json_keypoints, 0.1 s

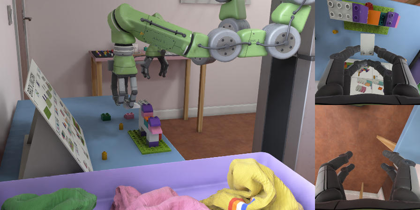R 261 -535 100, 0 0 -100, 99 17 0, 70, tips 18 -43 147, 18 44 147, -18 43 147, -18 -43 146. L 575 43 147, 0 0 -100, -6 100 0, 25, tips 18 19 146, 18 -21 147, -18 -5 141, -18 5 141. Base. Camera 849 1069 460, -34 -90 -29, -94 35 3
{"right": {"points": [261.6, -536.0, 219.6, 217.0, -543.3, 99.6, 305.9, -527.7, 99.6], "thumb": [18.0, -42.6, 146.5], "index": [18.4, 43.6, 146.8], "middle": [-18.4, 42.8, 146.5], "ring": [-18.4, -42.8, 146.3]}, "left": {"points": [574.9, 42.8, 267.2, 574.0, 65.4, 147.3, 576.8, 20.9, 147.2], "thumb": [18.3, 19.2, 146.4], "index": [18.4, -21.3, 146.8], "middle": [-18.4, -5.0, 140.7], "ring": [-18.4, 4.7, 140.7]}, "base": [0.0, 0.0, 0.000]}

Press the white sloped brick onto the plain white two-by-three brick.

{"right": {"points": [261.3, -536.0, 219.6, 216.9, -543.3, 99.6, 305.7, -527.8, 99.6], "thumb": [18.0, -42.8, 146.5], "index": [18.4, 43.3, 146.8], "ring": [-18.4, -42.6, 146.3]}, "left": {"points": [560.7, 26.6, 278.1, 555.0, 40.4, 158.1, 566.1, 13.0, 158.0], "thumb": [18.3, -13.2, 129.9], "index": [18.4, 22.9, 120.8], "middle": [-18.4, 20.0, 124.6], "ring": [-18.4, -19.7, 125.5]}, "base": [0.0, -0.1, 0.000]}
